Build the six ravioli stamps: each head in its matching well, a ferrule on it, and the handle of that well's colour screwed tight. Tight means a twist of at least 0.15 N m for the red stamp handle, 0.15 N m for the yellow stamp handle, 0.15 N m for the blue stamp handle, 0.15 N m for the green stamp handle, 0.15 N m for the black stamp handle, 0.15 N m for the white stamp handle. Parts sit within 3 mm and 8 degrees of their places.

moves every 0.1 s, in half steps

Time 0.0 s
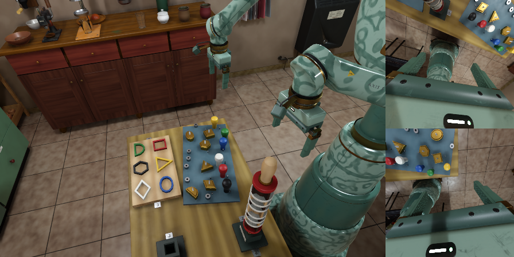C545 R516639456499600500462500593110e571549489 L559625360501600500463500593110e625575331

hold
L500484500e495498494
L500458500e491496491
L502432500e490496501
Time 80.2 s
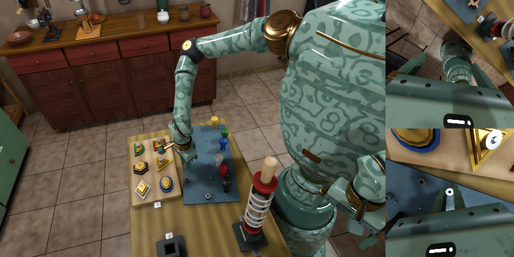C545 R481698394500600500441500580018e493603454 L581653312497600498436500577110e625586256

R468440499
R441446498
R417458497
R401468497
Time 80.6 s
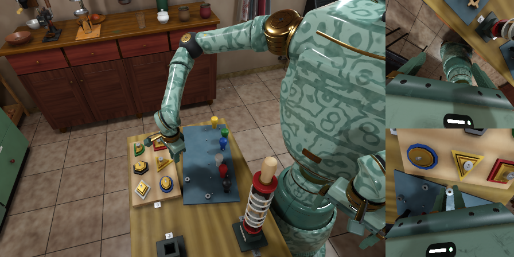C545 R468687394500600500441500580018e492599454 L581653312497600498436500577110e625586256

R393474497
R391476496
R393480495
R407494496
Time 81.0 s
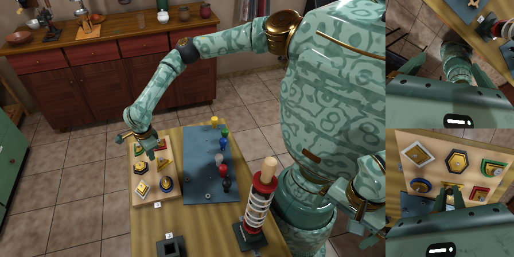C545 R445682393501600500441501580018e489599444 L581653312497600498436500577110e625586256

R427510498
R458524501
R482530500
R496522500
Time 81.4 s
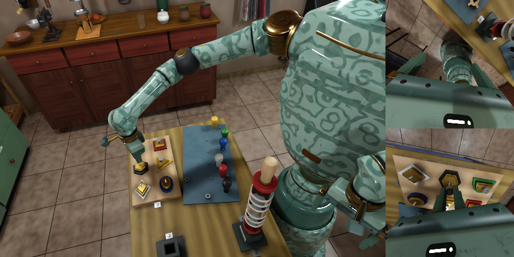C545 R434686393500600500441500580018e488604433 L581653312497600498436500577110e625586256

R500510502
hold
hold
R500500500
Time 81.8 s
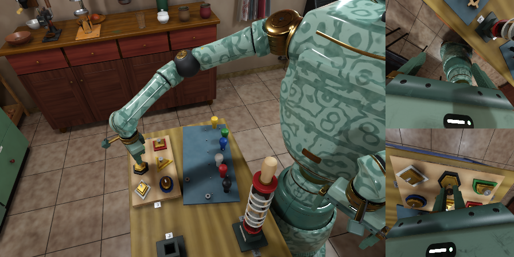C545 R434687393500600500441500580018e488604432 L581653312497600498436500577110e625586256

hold
R502500500
hold
hold
R500502500
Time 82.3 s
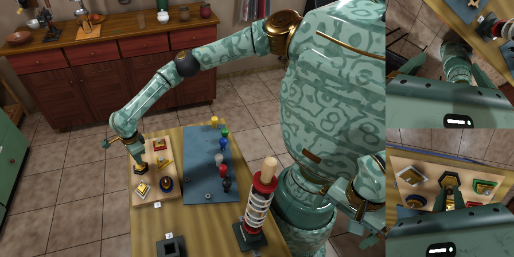C545 R434687393500600500441500580018e488605432 L581653312497600498436500577110e625586256

R500504500
R502508500
R502512500
R500508500
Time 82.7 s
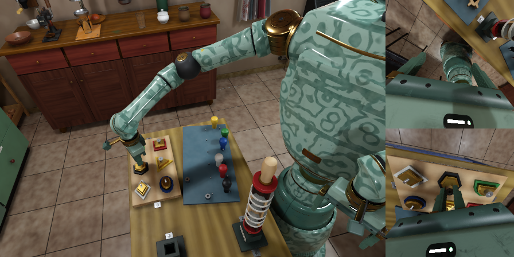C545 R434690393500600500441500580018e489606431 L581653312497600498436500577110e625586256

hold
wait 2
R500506502
R500514500
R502516500
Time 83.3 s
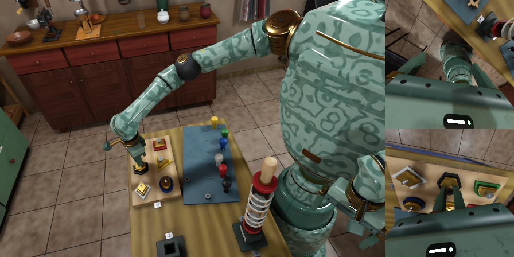C545 R434691393500600500441500581018e489607430 L581653312497600498436500577110e625586256

R502514500
R500508502
hold
hold
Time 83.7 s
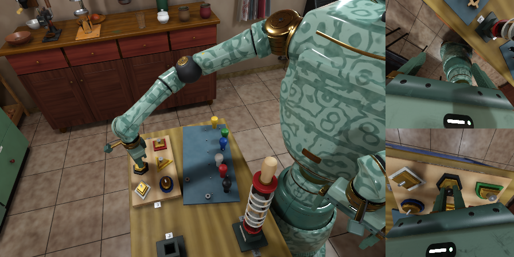C545 R434693393500600500441500580018e489608429 L581653312497600498436500577110e625586256

R502500500500500500514
hold
hold
R500498500
R500496500
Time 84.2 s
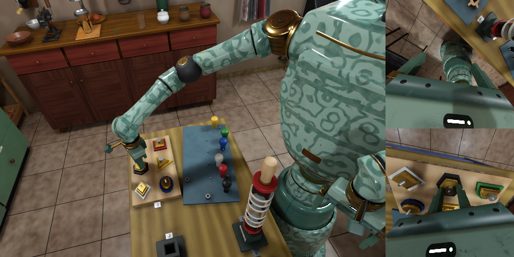C545 R434693393500600500441500580032e489608429 L581653312497600498436500577110e625586256

R500484500
R502468500
R510450497e490464533
R523442489
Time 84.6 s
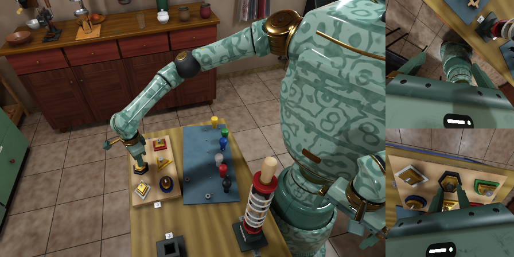C545 R435687392499600500441500580032e488604433 L581653312497600498436500577110e625586256

R554464474
R582494461
R598510453500498498500
R601516451
